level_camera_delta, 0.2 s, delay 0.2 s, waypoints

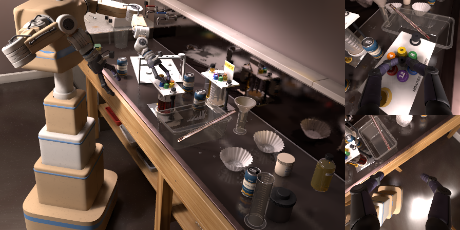R -189 691 1400, 56 82 8, -12 18 -97, 84, tips 0 -51 146, 0 50 146. L 25 859 1837, 62 64 -46, -59 0 -80, 11, tips 0 13 146, 0 -15 146. Base. Camera 1059, 3 50 86, 100 -7 0

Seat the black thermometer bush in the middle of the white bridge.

R500500501499500500501t500500500i500500500 L500501500500500500489t500499500i500501500 B500501499
